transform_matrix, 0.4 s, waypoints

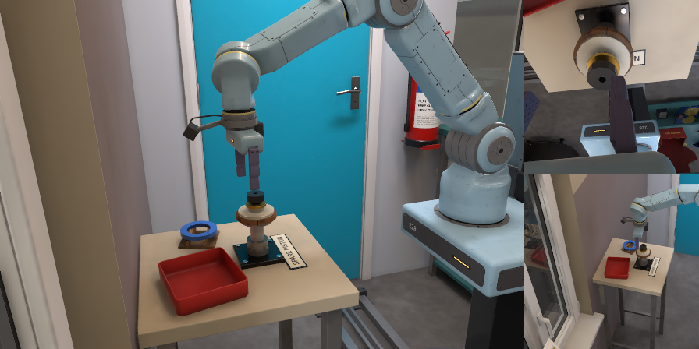R 627 25 184, 0 0 -100, 9 -100 0, 72. Camera 774 805 442, -22 -92 -32, -97 25 -4
matrix: 0.996 0.091 0.004 0.627 0.091 -0.996 -0.002 0.025 0.004 0.002 -1.000 0.184; gripper: 0.072

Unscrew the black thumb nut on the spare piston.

matrix: 0.996 0.092 0.005 0.607 0.092 -0.996 -0.001 0.019 0.005 0.002 -1.000 0.154; gripper: 0.043
